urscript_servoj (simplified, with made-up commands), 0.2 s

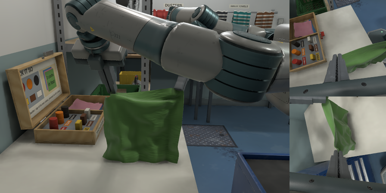R joints 105 12 -86 119 -106 61 -36, 494 184 227, 30 58 -76, -35 -67 -65, 2. L joints 96 40 -80 71 121 -89 -62, 697 202 222, -8 -56 -82, -99 14 0, 2. Torso joints 599. Base. Camera 547 898 426, 7 -95 -31, -100 -8 1
right: servoj([1.8277, 0.2122, -1.5089, 2.0837, -1.8579, 1.0716, -0.6305])
right: rq_move(251)
left: servoj([1.6705, 0.6968, -1.3932, 1.2457, 2.1117, -1.5504, -1.0870])
left: rq_move(250)
set_torso([0.599])
set_base([0.000, 0.000, 0.0000])

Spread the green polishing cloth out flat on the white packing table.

right: servoj([1.7772, 0.2825, -1.5401, 2.1641, -1.9397, 1.0481, -0.6069])
right: rq_move(249)
left: servoj([1.6439, 0.6705, -1.4154, 1.3004, 2.0725, -1.4838, -1.0322])
left: rq_move(249)
